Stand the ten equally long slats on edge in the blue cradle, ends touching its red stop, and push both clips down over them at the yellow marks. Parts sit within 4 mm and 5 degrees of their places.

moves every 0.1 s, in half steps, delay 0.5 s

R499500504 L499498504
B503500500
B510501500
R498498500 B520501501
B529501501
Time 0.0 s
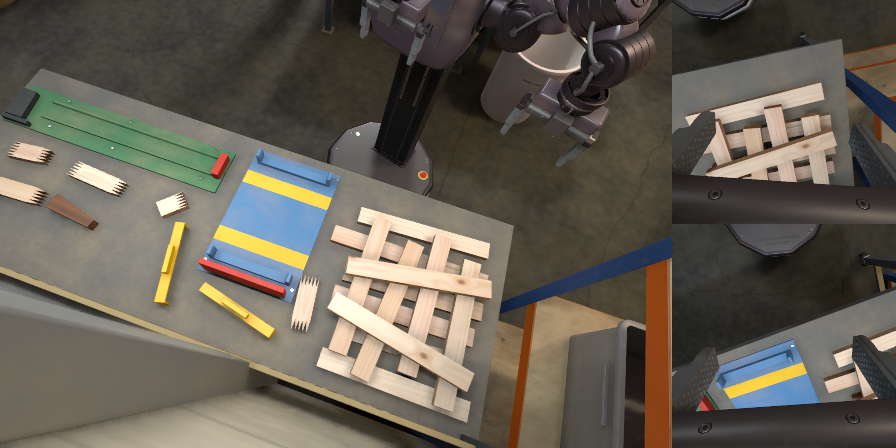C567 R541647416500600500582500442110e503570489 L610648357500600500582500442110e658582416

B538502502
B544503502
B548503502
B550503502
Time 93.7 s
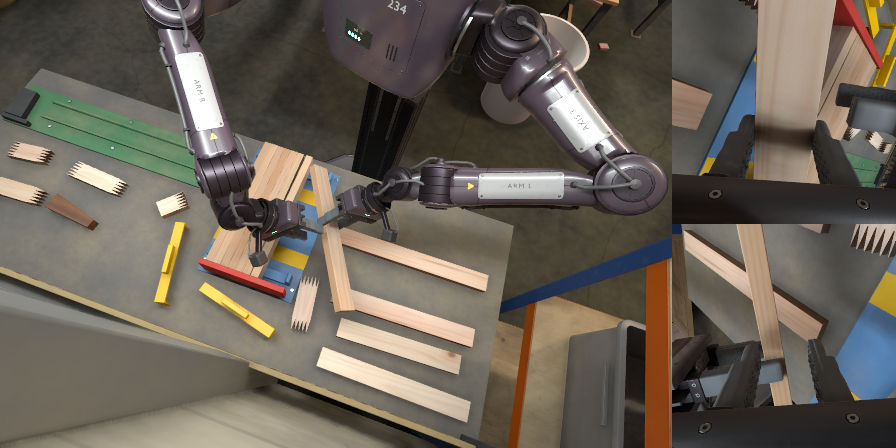C567 R505696326568573508428569492039e444615394 L512703335432573488428431488044e628624325

hold
hold
R499498504500500500462
hold
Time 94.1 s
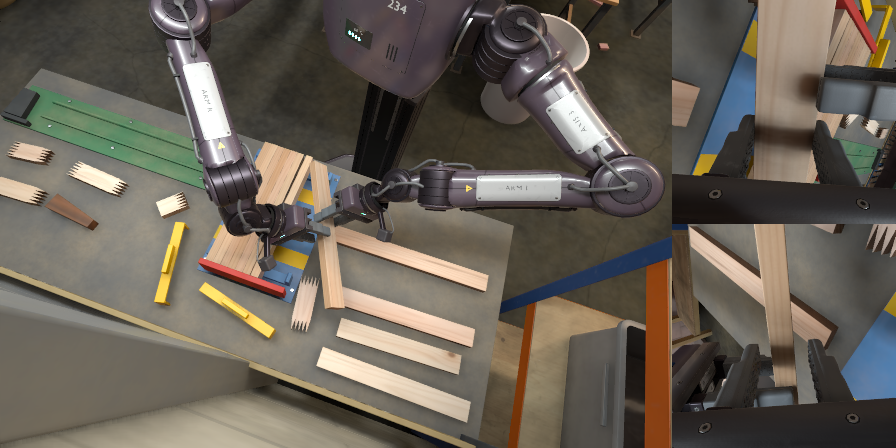C567 R509699326570571509430571491039e446618393 L510703336430571491430429492044e628625325

hold
hold
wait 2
L501498504500500500518
hold
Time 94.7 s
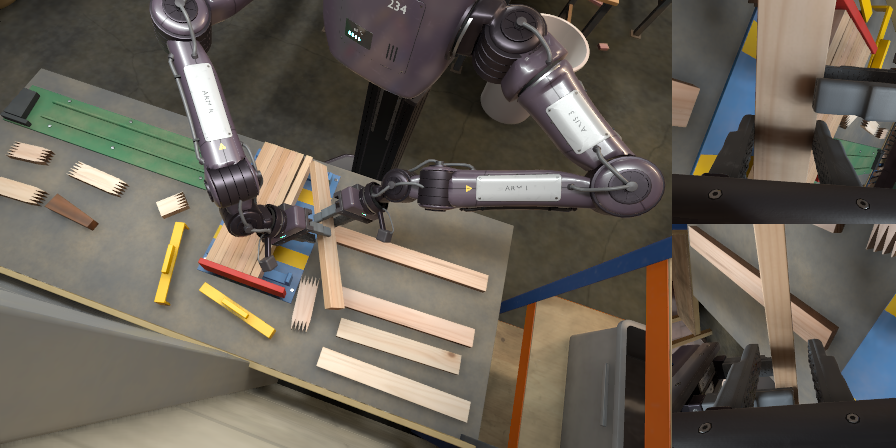C567 R509699326570571509430571492039e446618392 L510703336430571491430429491044e628625325

hold
hold
R500498502
hold
hold
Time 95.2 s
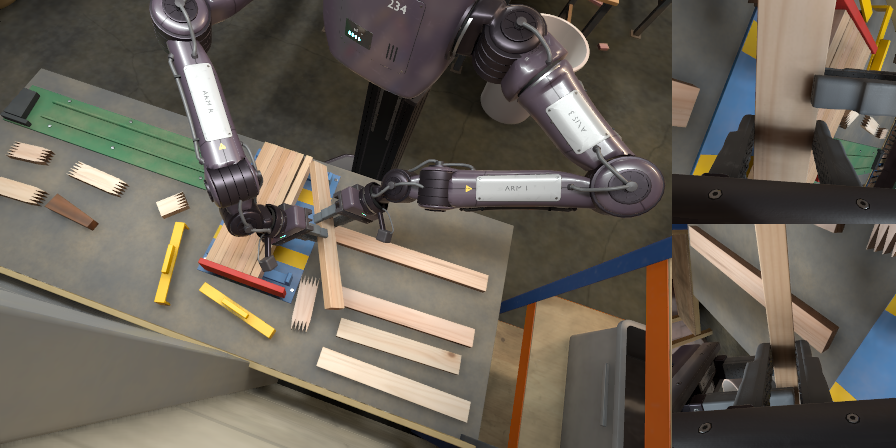C567 R509699326570571509430571492019e446618392 L510703336430571491430429491044e627625325

L502496502
L505492503
R497498507498502502500 L515486501500496498500
R496498509499504504500 L525480495501492496500
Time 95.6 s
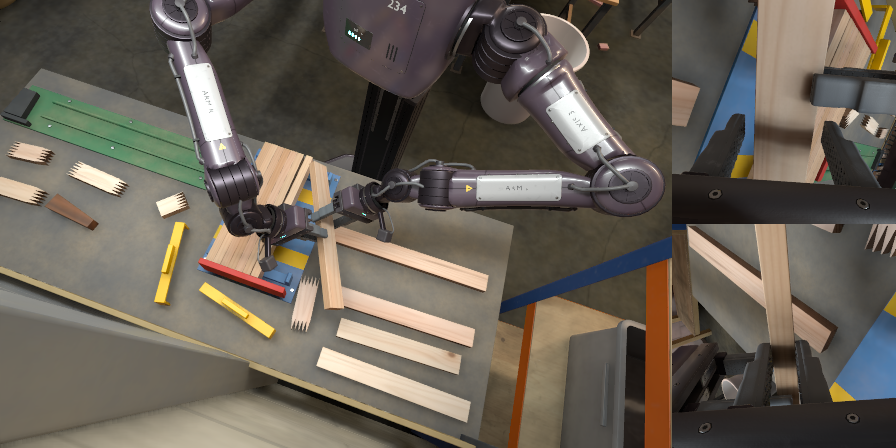C567 R509699326570571509430571492019e446618392 L510703336430571491430429491062e628625325

R490500512498506511500 L535480480502484489500
R485502517498510519500 L540482465504472481497
R478504521499514525500 L541490450507462474500
R473506526500516529500 L537498441510458471500
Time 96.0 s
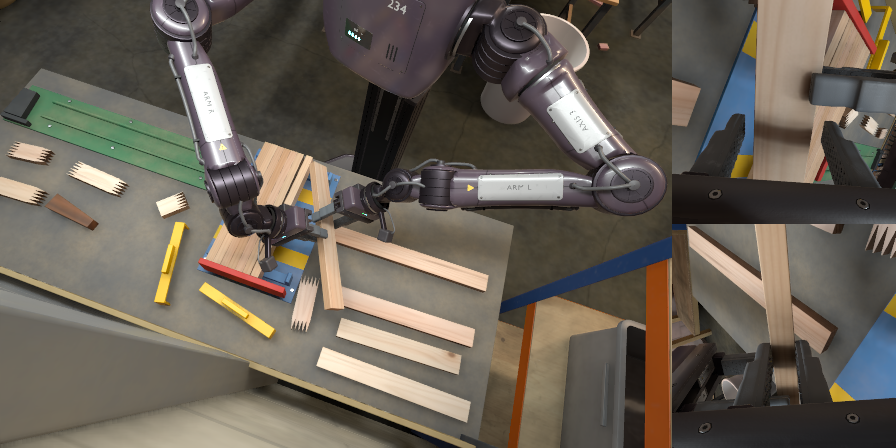C567 R509699326570571509430571491019e446618392 L510702336430571491430429491062e628624325

R473508528500518531500 L535504435514454470500e445482463
R473506526501518533500e493474508 L535508435516452470500
R473504528503518532500e498472502 L536514437517452472500
R474504530505518532500e503474497 L535522442521452473500
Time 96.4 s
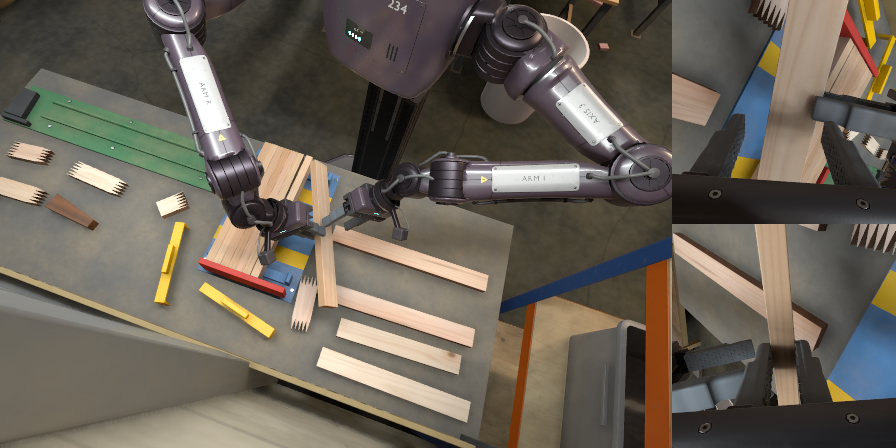C567 R507700328564577504423564494019e443617395 L518698331437576484426435480062e633621328

R472506531505518532500 L535526442523452475500
R472504531507516531500 L533526444524452479500
R472502531506516529500 L532526448525454482500
R476502530506516527500 L528524451525456484500
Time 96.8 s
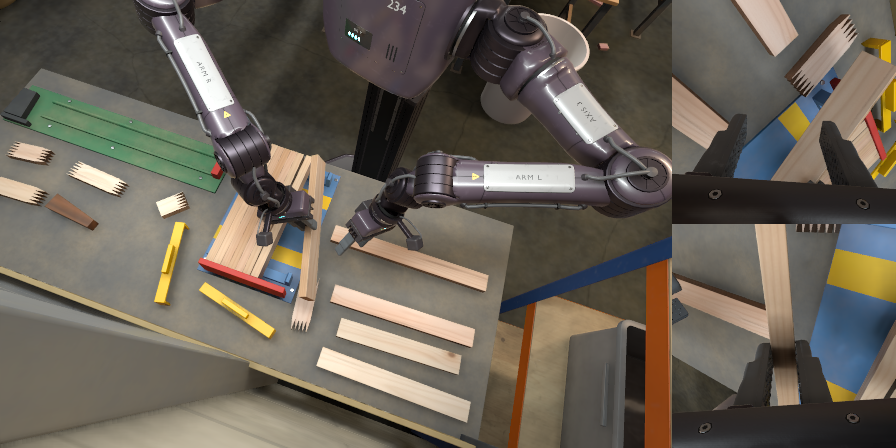C567 R501702333544590497410544506019e439612399 L526699318462589475426455450059e623617321

R479502527507514523500 L522522461522464489500
R484500520506510517500 L515516472517474492500
R491498514504506511500 L509508484509484496500
L503502495
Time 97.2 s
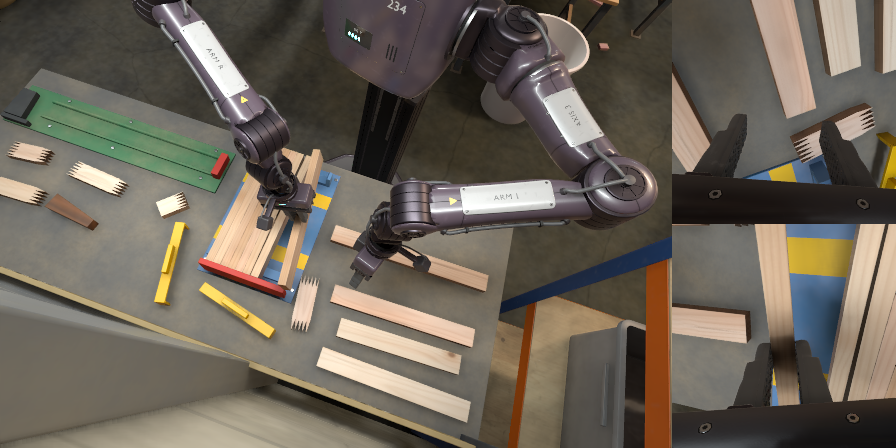C567 R495703339520598496404521520019e440607398 L534705304488598483445479419059e613617317

R499498504 L502498502500498500500
hold
hold
L500500502
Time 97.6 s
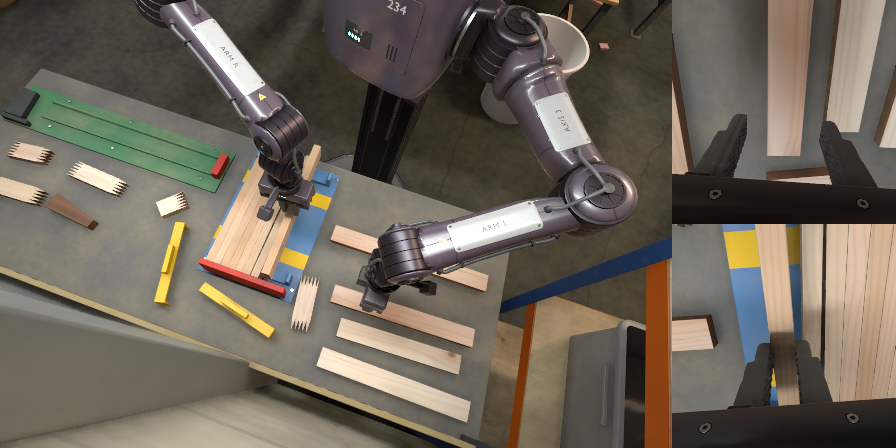C567 R490704344502600499405502531019e444604395 L539710294499600498468498405059e607618315

R501502504 L506504501
R501506504500502500500 L518510498
R501510504 L533520493
R501516504 L545530488
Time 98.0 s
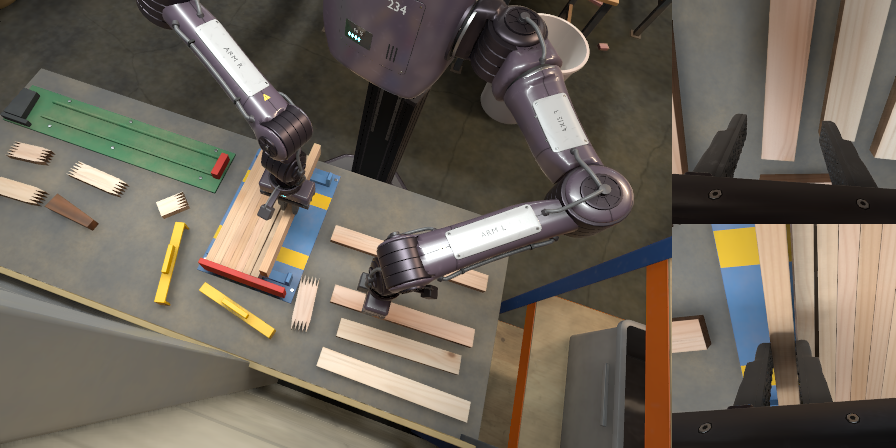C567 R490704345500600500405500532019e445604395 L539710293500600500471500404059e606619314

R500522502 L552540487500500498500
R500524502 L548548488
R497526503 L535552493e505512503
R495528505 L522552497e494512499
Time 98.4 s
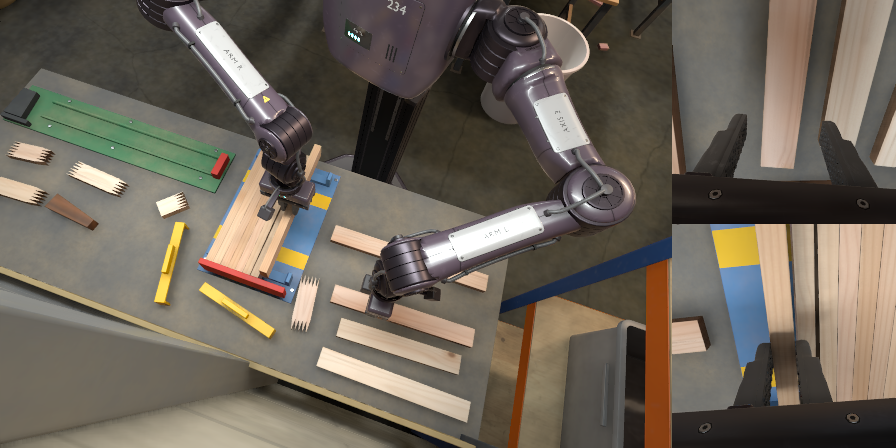C567 R490705345500600500405500533019e445605395 L542712293500600500471500404059e608619315

R491524504 L508544500
R488518502 L502534502
R488510501 L500522502
R489506496 L499512504
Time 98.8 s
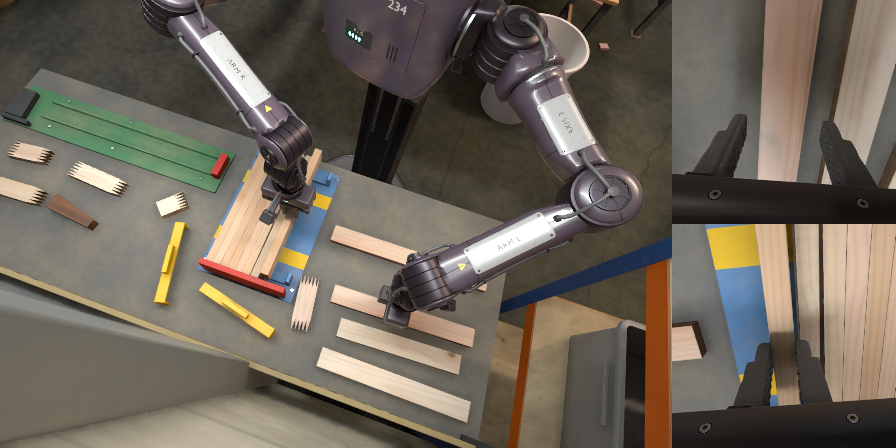C567 R490710345500600500405500533019e445608394 L552721290500600500471500404059e613622317

R491504496 L501504504
R495502497
R496500499
hold
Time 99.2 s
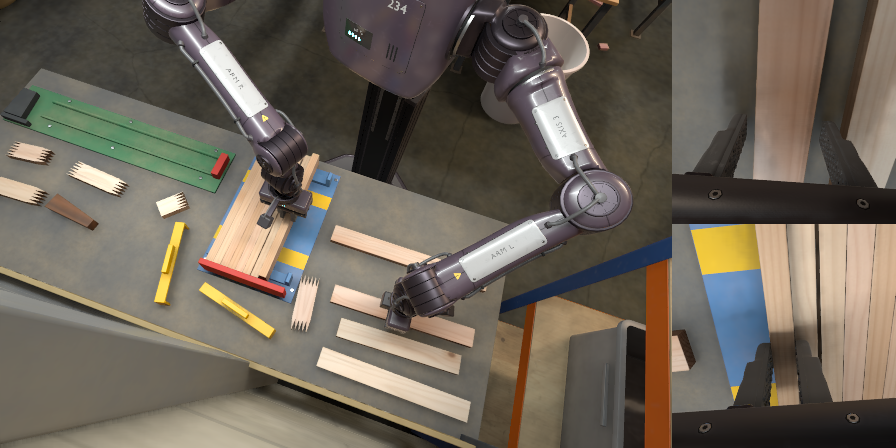C567 R488716345500600500405500533019e445611393 L555732289501600500471500404059e612625317

hold
R498500502500500500500
hold
L498498502
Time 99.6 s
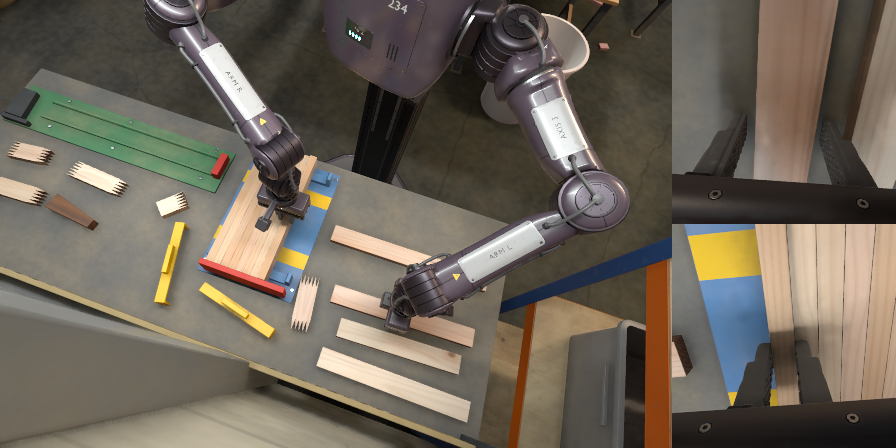C567 R487717344501600500405500532019e445611393 L555733289500600500471500404059e612625317

hold
R498500502500500500510 L498498502500502500460
R498500502500500500508 L500498502500502500460
L500498502500500500460
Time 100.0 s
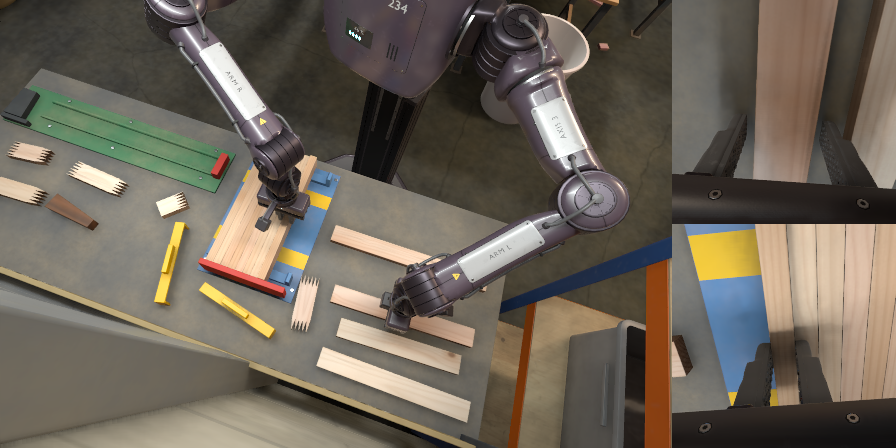C567 R487717344501600500405500532019e445611393 L555733289501600500471500404059e612625317

hold
L498498502500500500460
R498500502 L498498502500500500490
R498496502 L498494502500500500490
R498486500 L500486502500500500490
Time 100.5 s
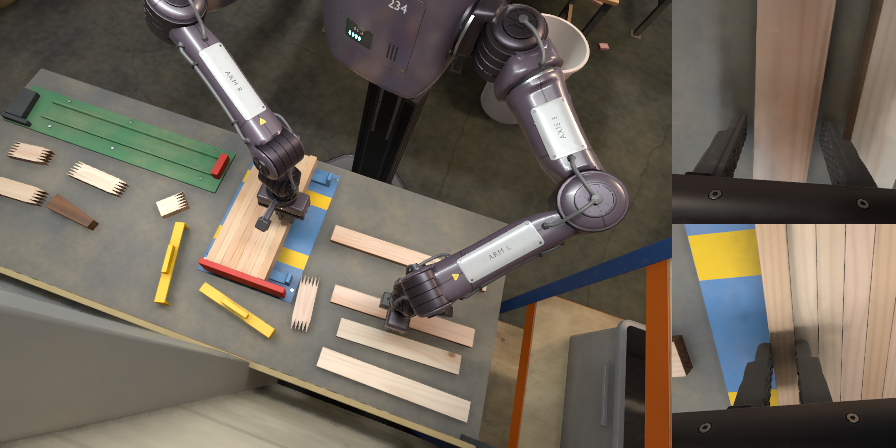C567 R487717344501600500405500532019e445611393 L555733289500600500471500404059e612625317

R498472500 L499470504498500500500
R500452500 L499452506498502500500
R505436497497498495500 L492436512496506501500
R511432494495492487500 L482426520490514502500
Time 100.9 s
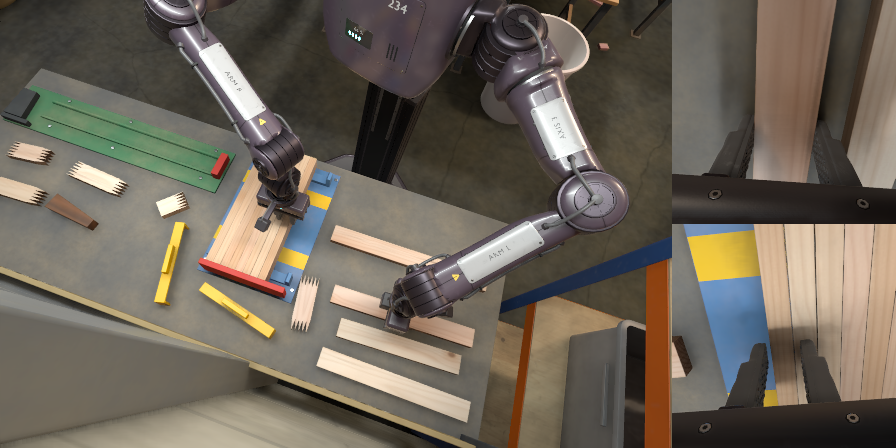C567 R487717344501600501405500532026e445611393 L555733289500600500471500404044e612625317

R516440488494488481512 L468424533485524505500
R521456481493486477500 L453428549480534510500
R524474479494484473500 L445440559474542514500
R526488476493482469500 L440458564473546516500e512492508
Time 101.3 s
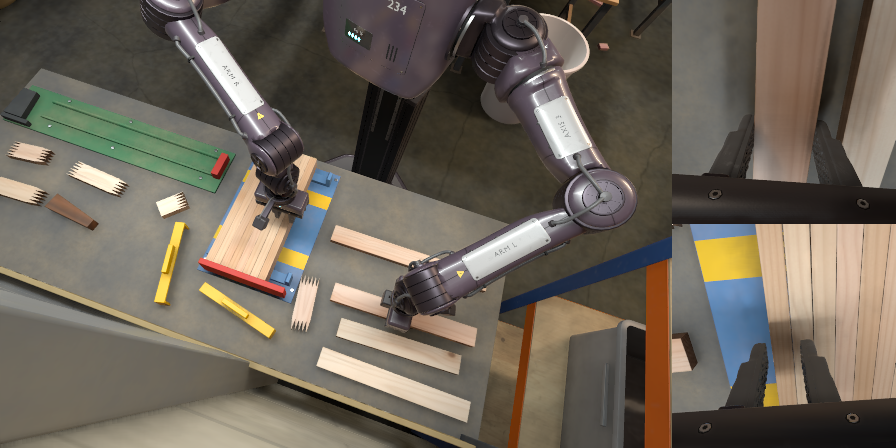C567 R487711343501600500405500532027e444608394 L554727289500600499470500405044e614623317

R526496476493482469500 L436474565476546520500e511496506
R524496479495482468500 L435486567478546523500e516502507
R524496479497484468500 L435494569479546525500
R526494478498484470500 L435496571481546527500
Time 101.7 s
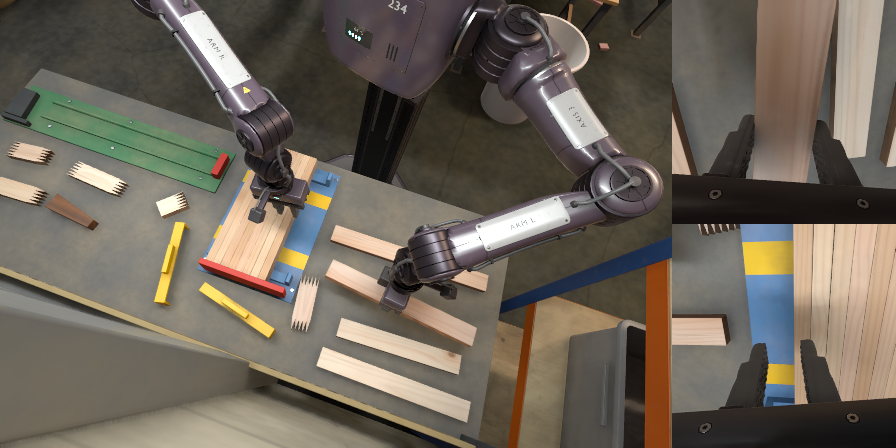C567 R490699340514599497404514524027e440604399 L548711296494599489454487412044e620619320

R527496482498482470500 L436496573483548528500
R525494482498482470500 L436494573486548530500
R523496483500484471500 L439494570490544529500
R519496486501486475500 L448492562493538526500
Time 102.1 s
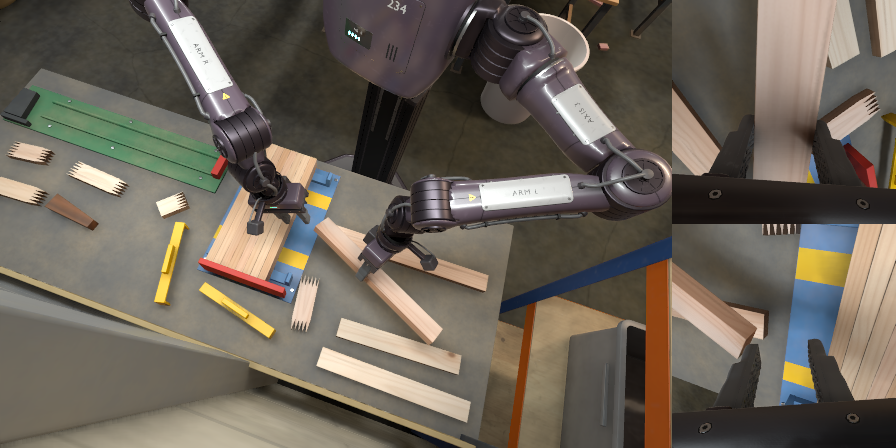C567 R495697335534594496407535512039e438608401 L536705308477594476433467434044e623618321

R521500492502490479500 L459494550494530522500
R522508495501494487500 L474498532497518515500
R519514502501496494500 L487498517500510508500
R515514505 L496498509
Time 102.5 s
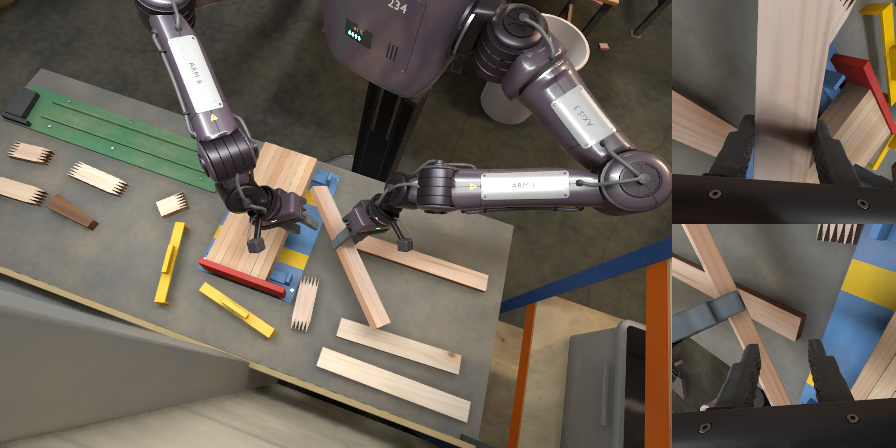C567 R502696329558581502419558498039e440613398 L519704325447582479423443471044e627622324

R511510506
R507504505
hold
hold
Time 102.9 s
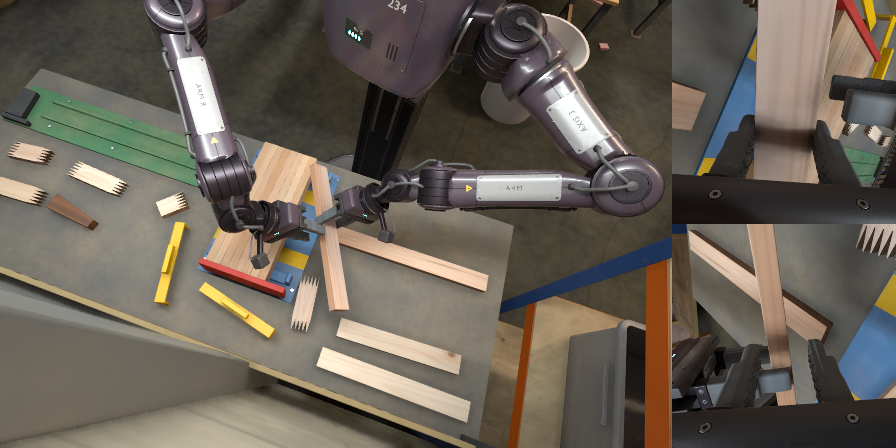C567 R506697326570571508429570492039e445617393 L510703335431571489429430490044e628625325

R498498502500500500462
hold
hold
hold
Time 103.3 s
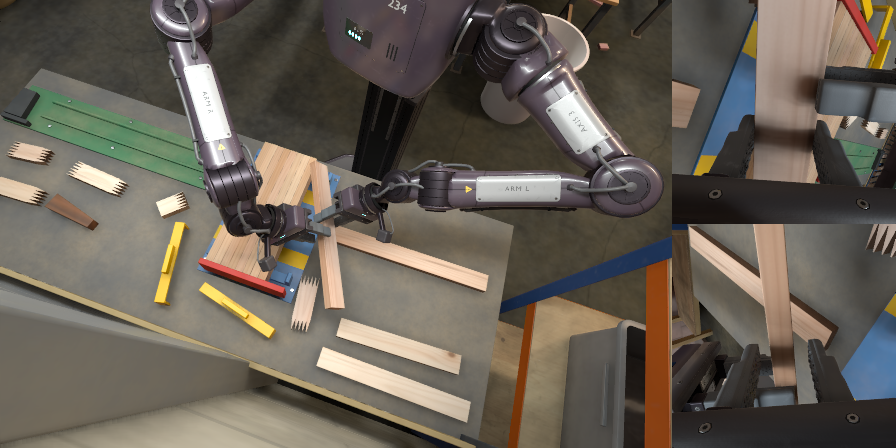C567 R509699326570571509430571492039e446619392 L510703336430571491430429491044e628625325

hold
hold
R499500504
hold
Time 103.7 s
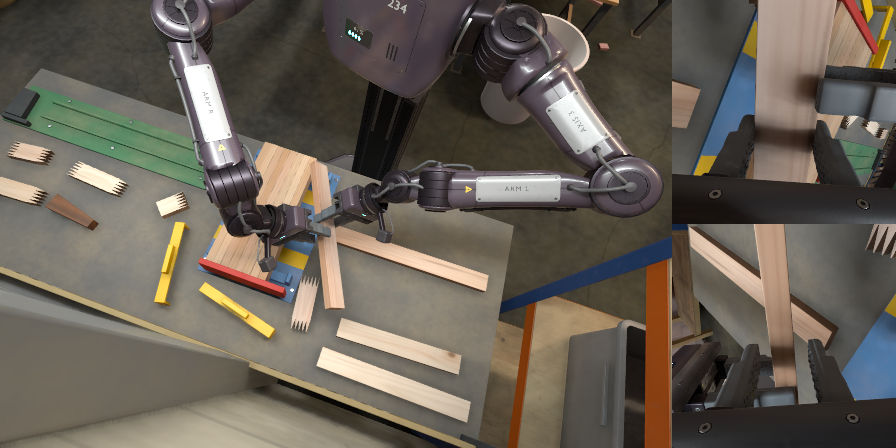C567 R509699326570571509430571492039e446619392 L510703336430571491430429491044e628625325

L498498502498500500518
hold
hold
hold
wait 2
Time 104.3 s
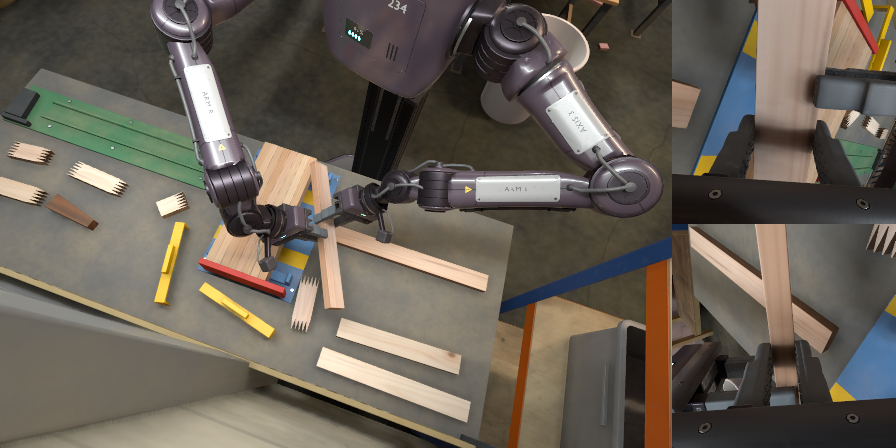C567 R509699326570570509430571492018e446619392 L510703336430571491430429491044e628625325

hold
L505496503
L509492504
R499498504498502502500 L515486495502496498500
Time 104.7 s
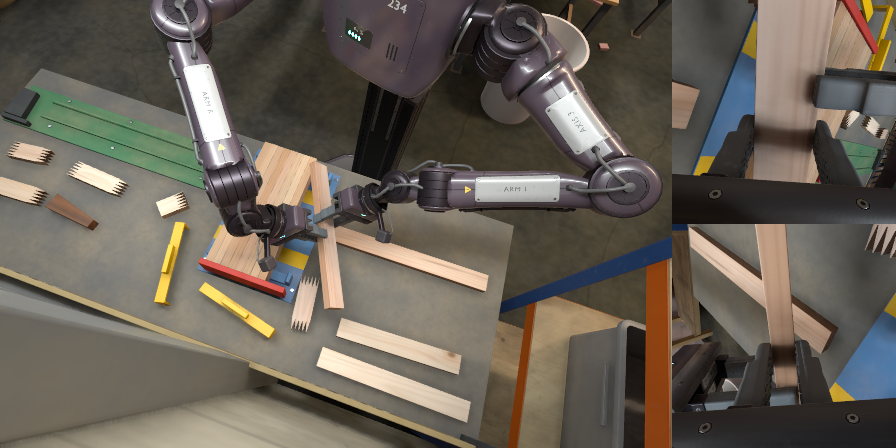C567 R509699326570571509430571492018e446619392 L509703336430570491430429492053e627625325

R495498507499504506500 L525480482501490494500
R491500514499508513500 L532478458502482489500
R488504519498512519500 L534482429504472483497
R480510529500514527500 L533490397505460476500e482478483
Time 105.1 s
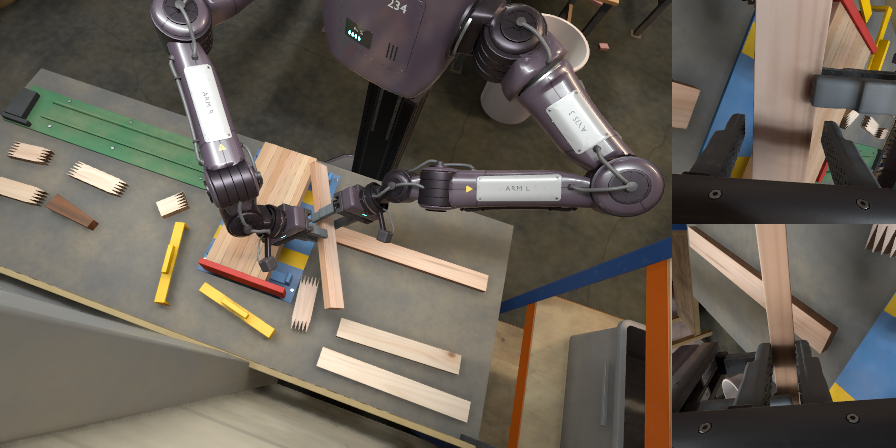C567 R509699326570571509430571492018e446619392 L510703336430570491430429492062e628625325

R467518548505512532500 L538498353502440473500e468480474
R498498502500500500500 L498500502500500500500e498502498
R498500527504492499500 L497502523496510509500e510504508
Le496500499
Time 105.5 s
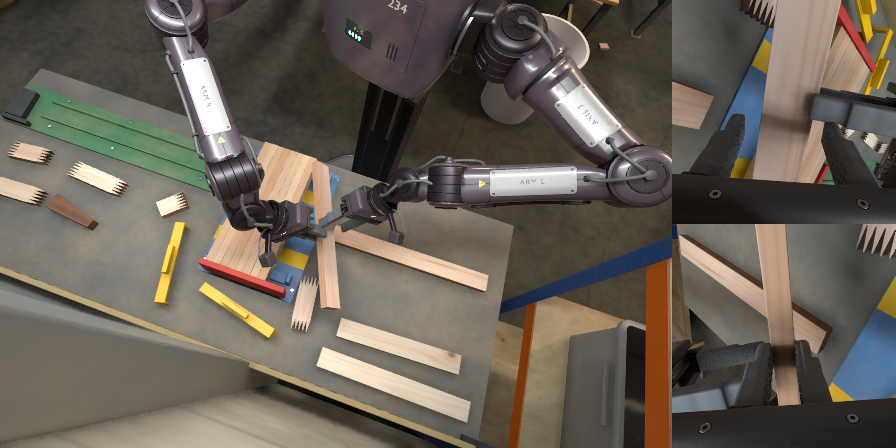C567 R509699326565576503425565494019e444618394 L515699332434575488427433485063e632622328

hold
hold
L502496502
L509486504
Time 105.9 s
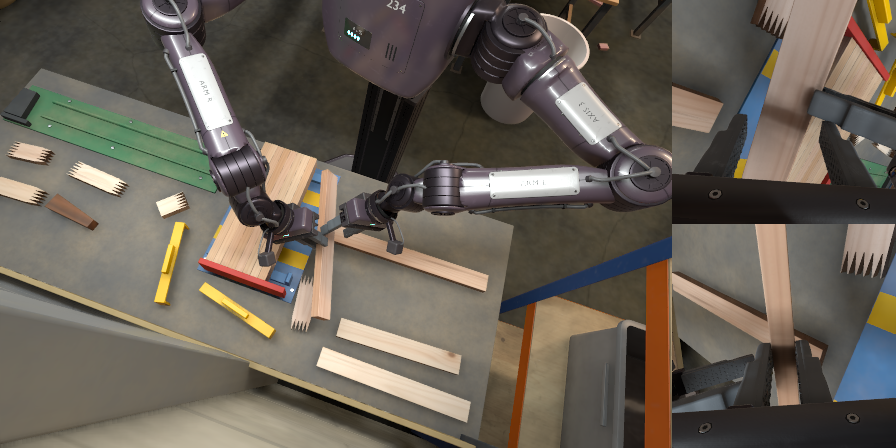C567 R509700323560580496420560500019e443618395 L516698331438579495422438486059e630620326

R499498504500500502500 L518474508
R499498506 L523466511500498498500
R496500511499504506500 L525468501501494496500
R489502517501506512500 L523472481501490494500
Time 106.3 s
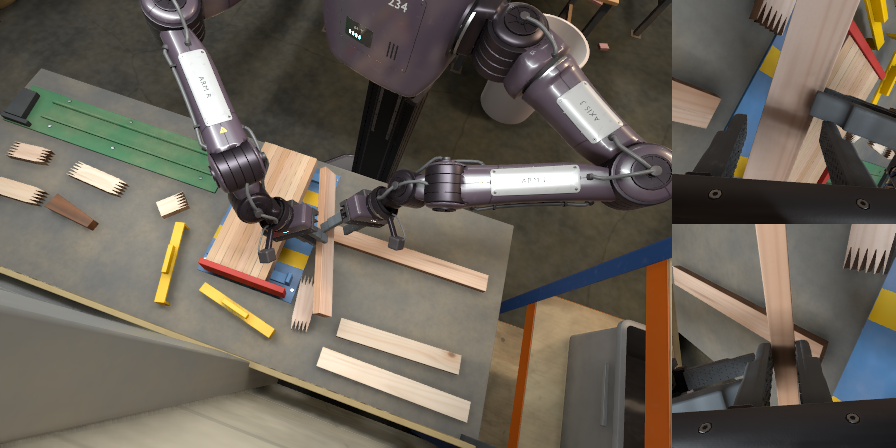C567 R509698323561579495421561499018e442617396 L516698329439579491423439482059e630619326

R484504522504510518500 L518484451502480489500
R481506525505512522500 L514494423503470485500
R480506529503512524500 L514502403506462480500
R478508531505512525500 L514508393510456478500
